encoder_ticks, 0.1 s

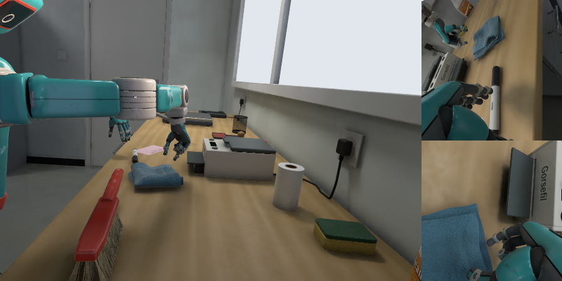R joints 99 30 -94 61 87 -86 33, 431 -158 73, -52 -4 -86, 86 -6 -51, 19, tips 10 11 82, 10 51 83, 4 29 48, -7 27 43, -14 26 39. L joints 85 32 -73 52 111 -79 -69, 440 125 63, 0 0 -100, -9 100 0, 63, tips 10 8 81, 14 -68 82, 3 -70 83, -9 -70 81, -18 -67 68. Torso joints 325. Camera -61 -677 287, 77 60 -22, 63 -77 9
3173,2392,977,2742,3040,1072,2418,19,10,11,82,10,51,83,4,29,48,-7,27,43,-14,26,39,3019,2412,1213,2641,3307,1154,1262,63,10,8,81,14,-68,82,3,-70,83,-9,-70,81,-18,-67,68,325

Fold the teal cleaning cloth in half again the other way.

3184,2431,953,2756,3072,1073,2495,19,10,11,82,10,51,83,4,29,49,-7,26,43,-14,26,39,3018,2411,1213,2639,3307,1154,1261,63,10,7,81,14,-70,82,3,-70,83,-8,-70,80,-18,-67,68,325
